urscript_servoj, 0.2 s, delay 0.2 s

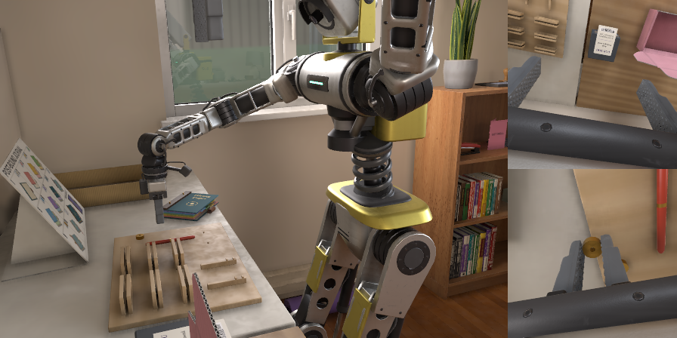R joints 58 45 -73 86 -112 82 -142, 478 -255 54, 1 0 -100, -1 100 0, 21. L joints -22 141 50 83 -44 107 -148, 391 266 526, 0 0 -100, 0 100 0, 110. Torso joints 448. Base. Camera 494 909 504, -24 -93 -27, -97 26 -4
servoj([1.0171, 0.7849, -1.2765, 1.4960, -1.9505, 1.4292, -2.4700]) # right
rq_move(207) # right
servoj([-0.3915, 2.4570, 0.8690, 1.4487, -0.7723, 1.8609, -2.5803]) # left
rq_move(0) # left
set_torso([0.448])
set_base([0.000, 0.000, 0.0000])

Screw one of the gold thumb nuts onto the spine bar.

servoj([0.9877, 1.0191, -1.2247, 1.5188, -1.8579, 1.3931, -2.5814]) # right
rq_move(255) # right
set_base([0.000, 0.000, -0.0004])
